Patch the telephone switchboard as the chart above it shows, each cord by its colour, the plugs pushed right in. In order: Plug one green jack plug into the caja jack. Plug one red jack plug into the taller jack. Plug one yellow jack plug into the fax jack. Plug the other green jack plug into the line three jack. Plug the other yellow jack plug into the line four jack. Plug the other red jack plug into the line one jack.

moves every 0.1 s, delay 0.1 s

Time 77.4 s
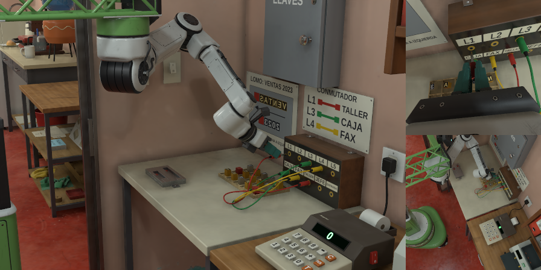C516 R560636678571561535545500411012e483537700

R509499505
R511499506
R512500506
R513499507
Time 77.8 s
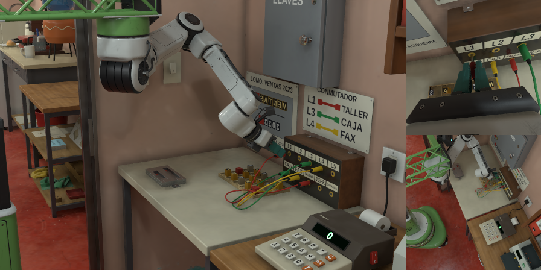C516 R564636680570562535545499411012e485537700

R516499507
R517499508501501498500
R516499508
R514499507
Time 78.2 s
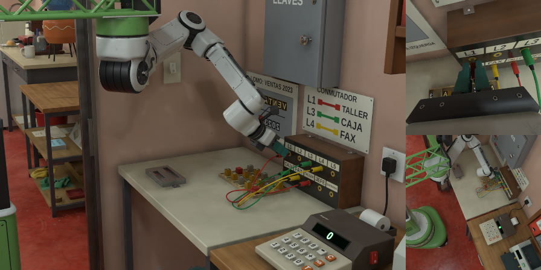C516 R567636682569564535545499411013e486536699

R505499502
R501499500
R500499499
hold
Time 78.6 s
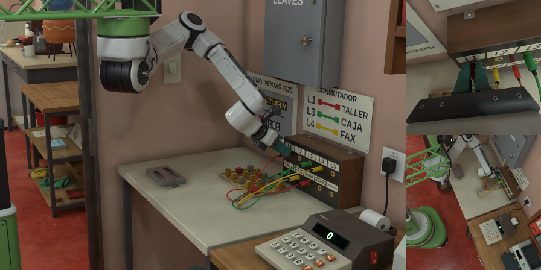C516 R569636683570562535545500411012e487537699

hold
R503498500
R504498501
R505498502
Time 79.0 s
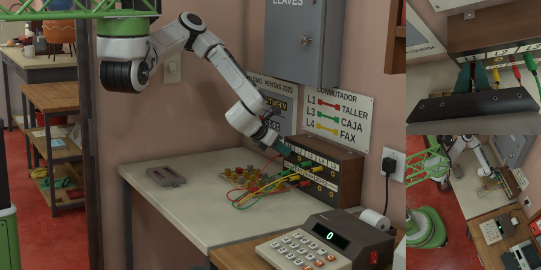C516 R569636683570562535545500411012e487537699

R506498502
R504498501
R502498500
R501498500
hold
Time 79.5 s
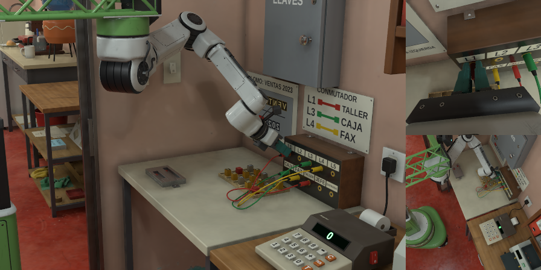C516 R569636683570562535545499411012e487537699

hold
R502498500501500499517
hold
hold
hold
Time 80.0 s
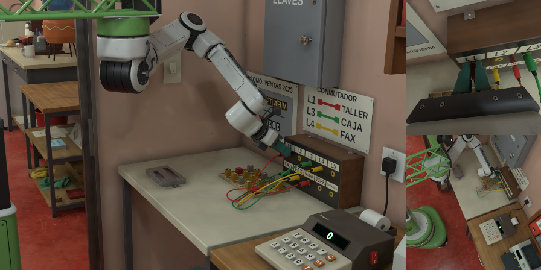C516 R569636683570562535545500411013e487537699

hold
R500500500
hold
hold
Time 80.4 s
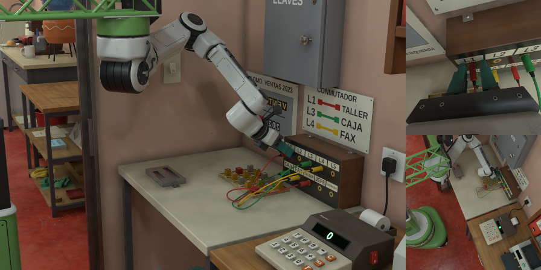C516 R570636682571561535545500411029e487537699

R497496500500500500505
R492488497e487497505
R486479491500500500540e481492507
R479473486500500499540e476491508
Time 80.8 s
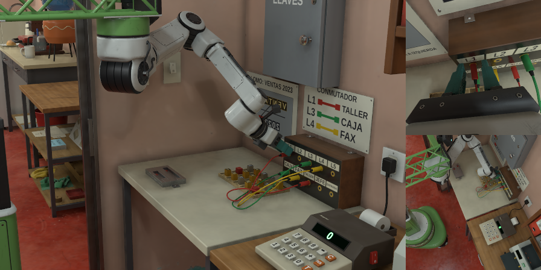C516 R568634682571561535545500411034e485536700

R478474482500500499540e478494507
R485486488500500500540e486499505
R495496495500500500533e496501502
R499500499
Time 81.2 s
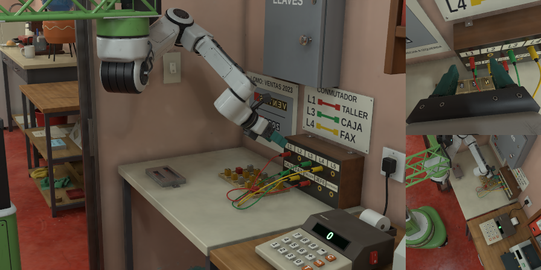C516 R560624676571561535545500411070e476534702

hold
hold
hold
hold
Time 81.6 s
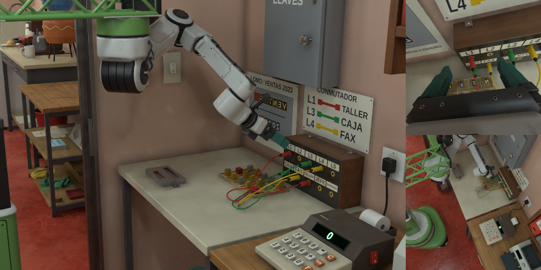C516 R560624676571561535545499411094e476534702

hold
hold
hold
hold
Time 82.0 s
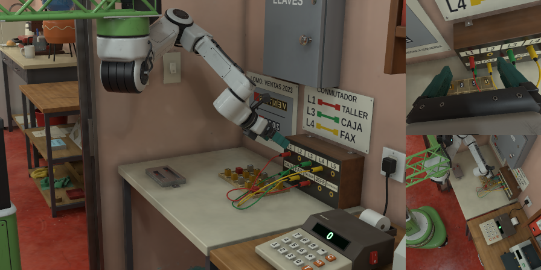C516 R560624676571561535545499411094e476534702

hold
hold
hold
hold
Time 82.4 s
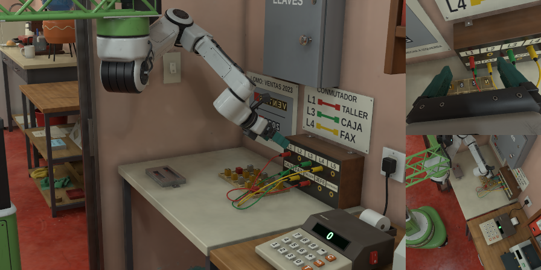C516 R560624676571561535545499411094e476534702

done
